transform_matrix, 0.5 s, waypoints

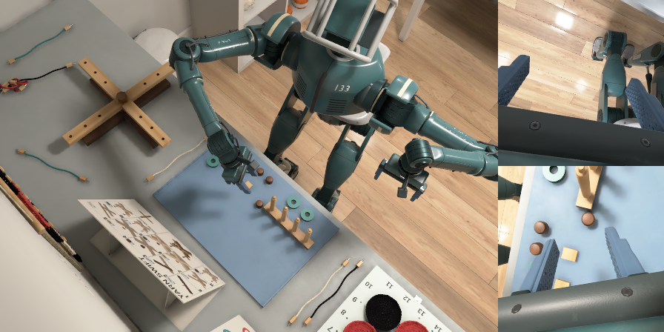R 452 -35 945, -12 44 -89, 96 27 0, 54. L 248 343 1030, -1 0 -100, 0 -100 0, 110. Base. Camera 1019 303 2370, -38 -23 -89, -57 82 3
right matrix: -0.245 0.962 -0.120 0.452 0.856 0.273 0.438 -0.035 0.454 0.005 -0.891 0.945; gripper: 0.054
left matrix: 1.000 0.000 -0.010 0.248 0.000 -1.000 -0.003 0.343 -0.010 0.003 -1.000 1.030; gripper: 0.110
base: 0.000 0.000 0.000

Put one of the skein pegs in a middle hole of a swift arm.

right matrix: -0.296 0.942 -0.160 0.454 0.819 0.337 0.464 0.017 0.491 0.006 -0.871 0.948
left matrix: 1.000 0.000 -0.010 0.248 0.000 -1.000 -0.004 0.343 -0.010 0.004 -1.000 1.030
